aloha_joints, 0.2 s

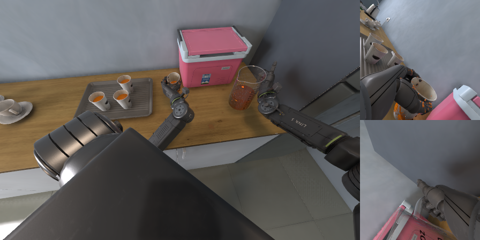R joints 79 17 -106 70 -50 -37 -128, 702 57 204, 38 92 11, 92 -38 3, 0, tips 54 80 66, 18 33 50, 4 34 46, -11 36 44, -25 39 48. L joints -5 8 -7 125 110 74 -33, 471 352 155, 93 36 -5, 36 -93 0, 51, tips 11 -8 105, 17 -73 105, 3 -71 105, -10 -70 102, -23 -68 91. Torso joints 734. Camera 111 42 540, 43 32 -84, 60 -80 0
[-0.083, 0.133, -0.124, 2.178, 1.917, 1.285, -0.571, 0.64, 0.011, -0.008, 0.105, 0.017, -0.073, 0.105, 0.003, -0.071, 0.105, -0.010, -0.070, 0.102, -0.023, -0.068, 0.091, 1.385, 0.296, -1.851, 1.223, -0.867, -0.641, -2.230, 0.00, 0.054, 0.080, 0.066, 0.018, 0.033, 0.050, 0.004, 0.034, 0.046, -0.011, 0.036, 0.044, -0.025, 0.039, 0.048, 0.734]

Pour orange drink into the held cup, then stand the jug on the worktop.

[-0.044, 0.062, -0.025, 2.127, 1.835, 1.306, -0.560, 0.45, 0.013, -0.019, 0.104, 0.017, -0.066, 0.105, 0.003, -0.069, 0.105, -0.010, -0.068, 0.102, -0.023, -0.068, 0.091, 1.381, 0.337, -1.853, 1.296, -0.720, -0.673, -2.294, 0.00, 0.054, 0.081, 0.067, 0.019, 0.036, 0.048, 0.005, 0.036, 0.045, -0.011, 0.037, 0.042, -0.025, 0.039, 0.047, 0.734]
